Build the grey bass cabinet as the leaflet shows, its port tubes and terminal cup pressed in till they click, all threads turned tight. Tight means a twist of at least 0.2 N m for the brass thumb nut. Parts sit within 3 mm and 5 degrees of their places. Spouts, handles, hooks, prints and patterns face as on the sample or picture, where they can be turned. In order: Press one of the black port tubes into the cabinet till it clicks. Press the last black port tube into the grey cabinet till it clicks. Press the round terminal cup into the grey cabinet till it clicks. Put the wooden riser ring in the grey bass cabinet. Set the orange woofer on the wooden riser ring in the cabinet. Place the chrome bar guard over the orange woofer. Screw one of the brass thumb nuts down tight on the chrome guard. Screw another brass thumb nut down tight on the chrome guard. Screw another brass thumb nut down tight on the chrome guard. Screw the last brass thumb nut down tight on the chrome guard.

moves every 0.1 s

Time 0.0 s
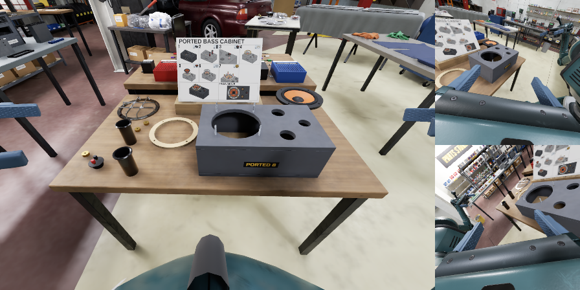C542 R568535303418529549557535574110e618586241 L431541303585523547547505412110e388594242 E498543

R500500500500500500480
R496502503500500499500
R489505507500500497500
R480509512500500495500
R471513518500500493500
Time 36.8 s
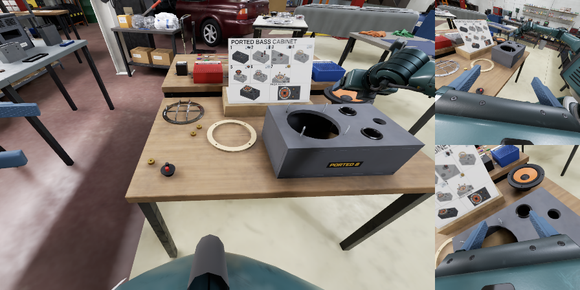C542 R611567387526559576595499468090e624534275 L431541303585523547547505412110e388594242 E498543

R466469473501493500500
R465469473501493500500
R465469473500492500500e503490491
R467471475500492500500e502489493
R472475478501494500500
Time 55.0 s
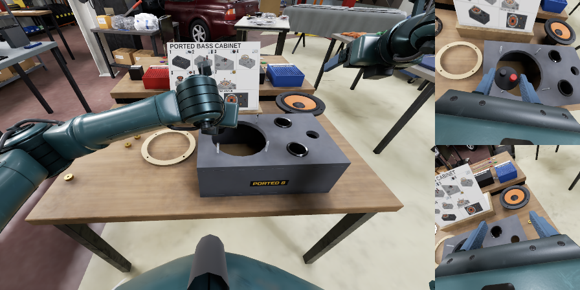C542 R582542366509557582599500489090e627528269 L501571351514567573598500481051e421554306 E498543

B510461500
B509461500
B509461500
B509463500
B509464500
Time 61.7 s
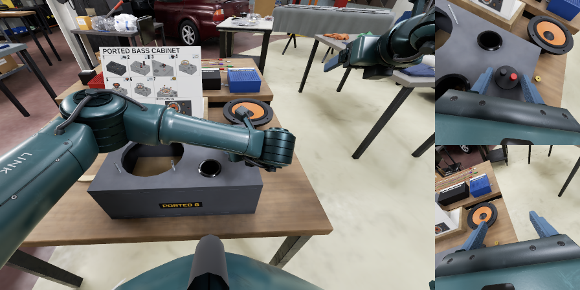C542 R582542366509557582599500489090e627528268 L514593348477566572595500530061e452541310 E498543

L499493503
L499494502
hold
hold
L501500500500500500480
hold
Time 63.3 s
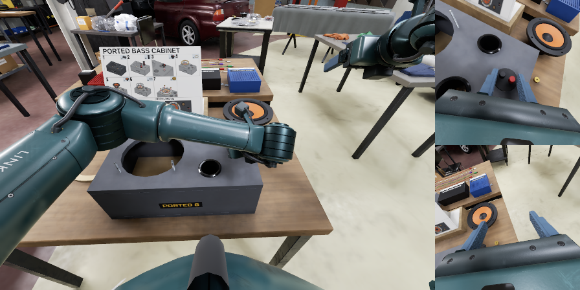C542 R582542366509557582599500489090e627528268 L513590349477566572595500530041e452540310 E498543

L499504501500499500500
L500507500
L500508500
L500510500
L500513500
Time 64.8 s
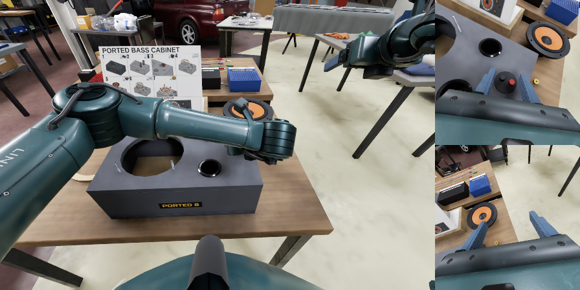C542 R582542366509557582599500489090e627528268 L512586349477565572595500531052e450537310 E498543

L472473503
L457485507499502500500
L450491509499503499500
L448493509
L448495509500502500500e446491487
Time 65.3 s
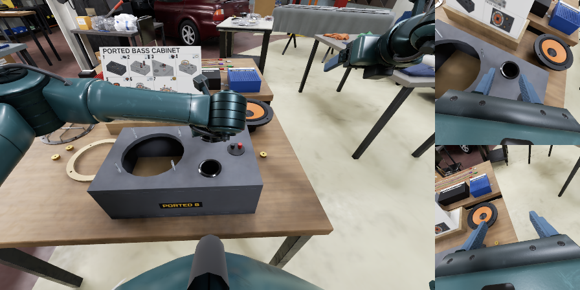C542 R582542366509557582599500489090e627528268 L490577353480566572596499527052e426532308 E498543

L447497509499503501500
L448497508499502500500
L447499508500502500500
L447500509500502500500
L447500509499502500500
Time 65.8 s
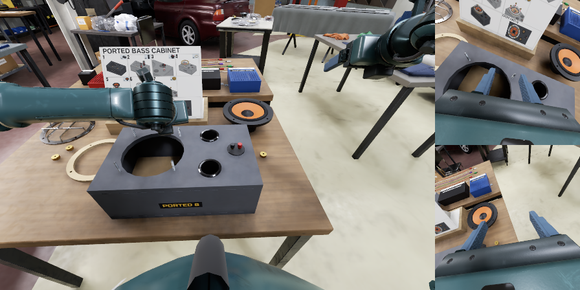C542 R582542366509557582599500489090e627528268 L461576357484567573597499522052e398531296 E498543

L448501509499503500500e460501467
L448502509e464501466
L449503508500502500500e470504467
L448506508500503500500e473505466
L448509509499503500500
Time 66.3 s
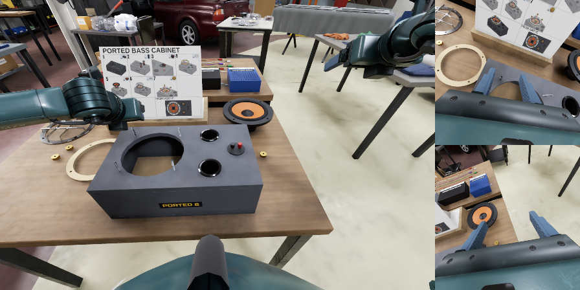C542 R582542366509557582599500489090e627528268 L435577362487568572598500518052e379532277 E498543

L448512509499502500500
L450516508500502500500
L452518508500502500500
L453521508499502500500
L454524508500503500500e494503485
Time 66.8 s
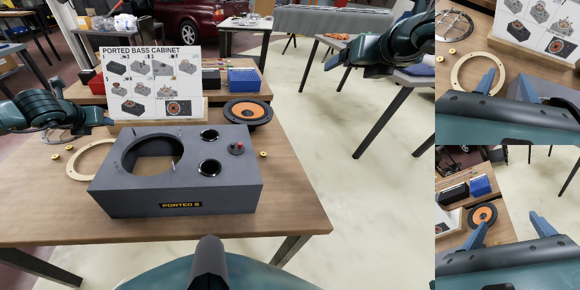C542 R582542366509557582599500489090e627528268 L407585366490569572599500513052e371537264 E498543

L455527507500503500500e495504489
L456527507500502500500e497506494
L455530507499502500500
L456530508500502500500
L457530507500502500500
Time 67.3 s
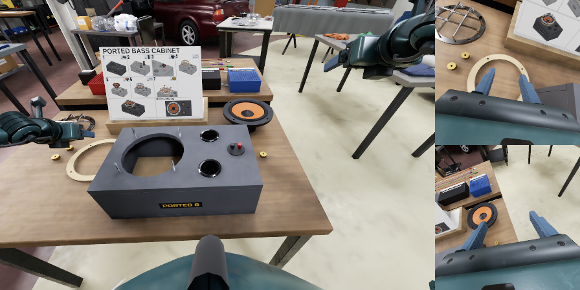C542 R582542366509557582599500489090e627528268 L382601370494570571600500508052e370541261 E498543

L457529507499503500500
L458528507
L459528507500502501500
L468528505500502500500
L480528503
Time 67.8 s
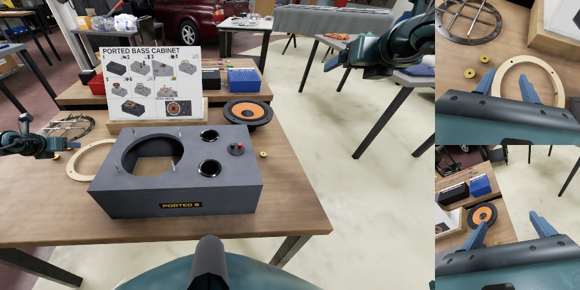C542 R582542366509557582599500489090e627528268 L358618374497571571600500504052e373549267 E498543

L491521502
L498512501
L500505500
hold
L500500500
hold
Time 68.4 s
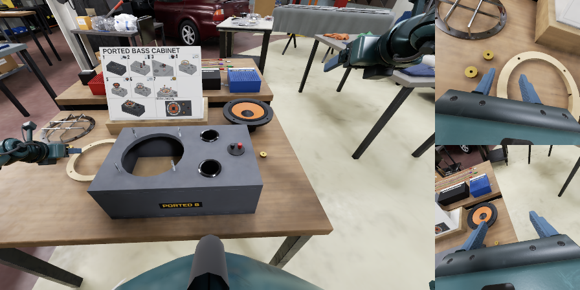C542 R582542366509557582599500489090e627528268 L356625374498571571600500504052e376554270 E498543

hold
L498506499500502501494
L496512498500503501500
L497516499
L498515500500501500500
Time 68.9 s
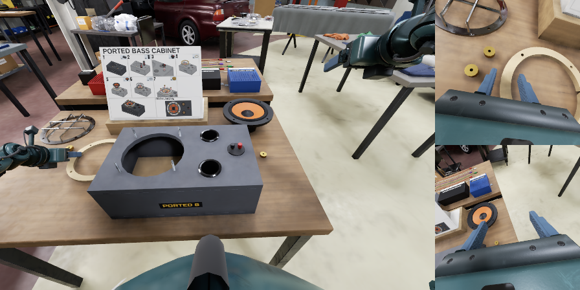C542 R582542366509557582599500489090e627528268 L355630374499571571600500501046e377558270 E498543

L499512500
L499508499
L500504500
L500502500
hold
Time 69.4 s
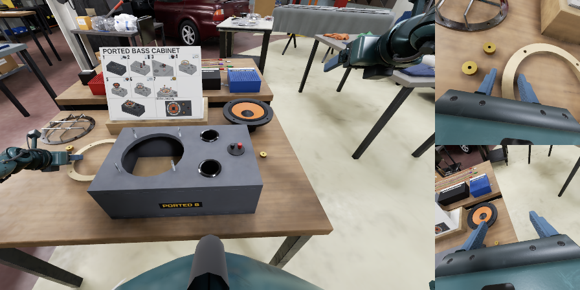C542 R582542366509557582599500489090e627528268 L355633374499571571600500501046e379561271 E498543

L501501500500500500464
hold
hold
hold
hold
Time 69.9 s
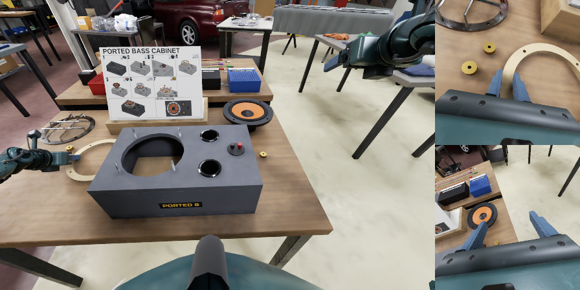C542 R582542366509557582599500489090e627528269 L355633374499571571600501501022e378561271 E498543

hold
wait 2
L500492500
L500483500
L499468500
L501459500
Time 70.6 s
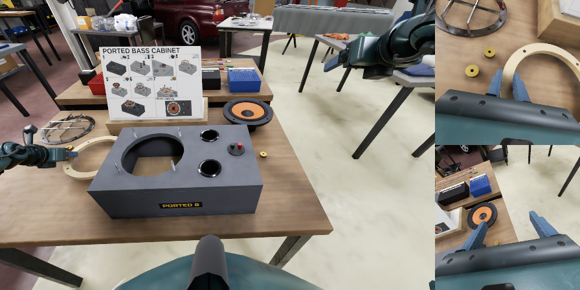C542 R582542366509557582599500489090e627528268 L355626374499571571600501501022e376556269 E498543

L501452499
L501449499
L501448499500500499500
L503448499
L509449497
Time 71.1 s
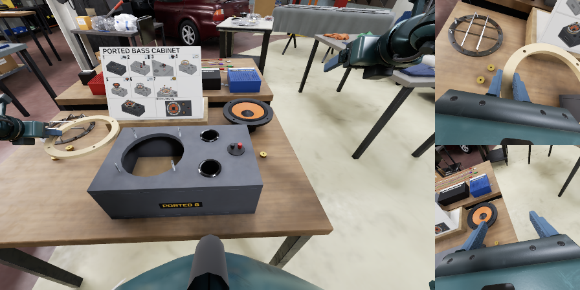C542 R582542366509557582599500489090e627528268 L355601374499571571600501501022e371543263 E498543

L516451494
L526459490
L535467486500500499500
L542478484
L545487483
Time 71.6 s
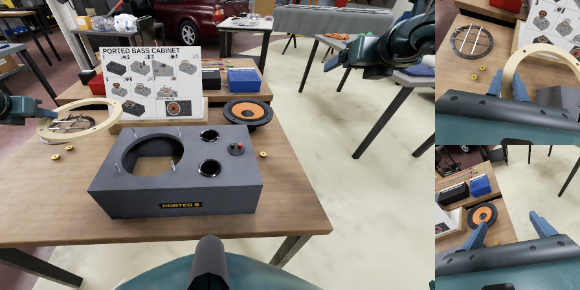C542 R582542366509557582599500489090e627528268 L368579369498571571600501501022e367537253 E498543

L548493482500500499500
L548497482
L549498482
L549498481499500499500
L549498481
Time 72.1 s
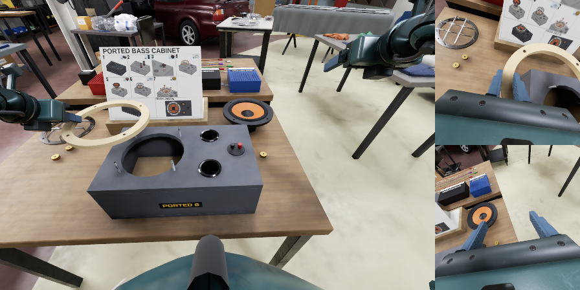C542 R582542366509557582599500489090e627528268 L397575358498570571600501502022e367537250 E498543

L549498482e503495508
L548498482
L546498483500500499500
L538504486
L527509490
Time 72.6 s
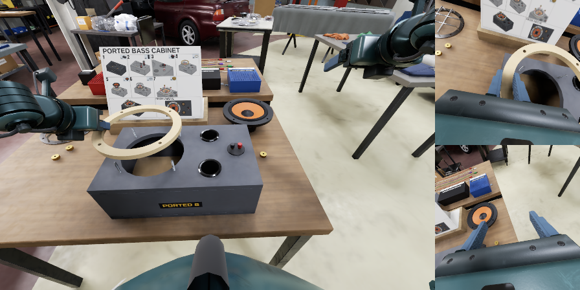C542 R582542366509557582599500489090e627528268 L420574349498570571600500502022e368535257 E498543

L514511495
L505510498
hold
L500501500500500499500
hold
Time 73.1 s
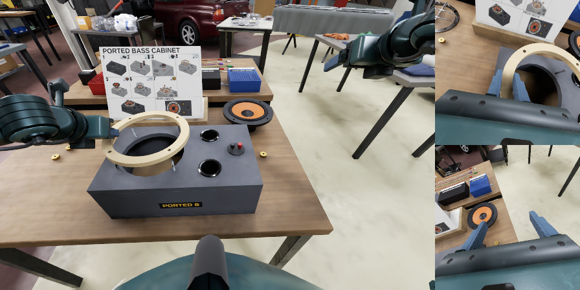C542 R582542366509557582599500489090e627528268 L426579347499571571600499502022e369536259 E498543

hold
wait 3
L500504498500499500500
L500508497
L500508497501499501500
L500507497
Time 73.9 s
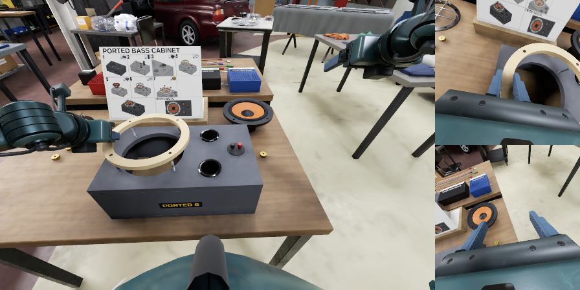C542 R582542366509557582599500489090e627528268 L425581346497570571600500503022e369537259 E498543

hold
hold
hold
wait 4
L500501500
L501503500
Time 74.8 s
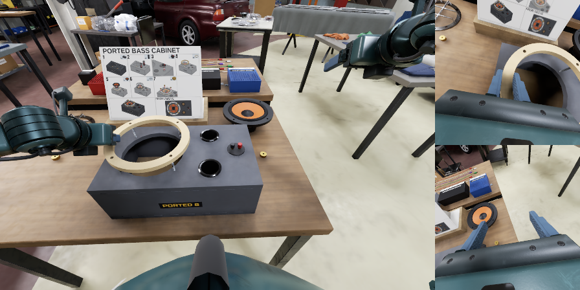C542 R582542366509557582599500489090e627528268 L426582345497570571600501504022e369538259 E498543

L501504500
L500505500
L500505500
L500505500
L500505500
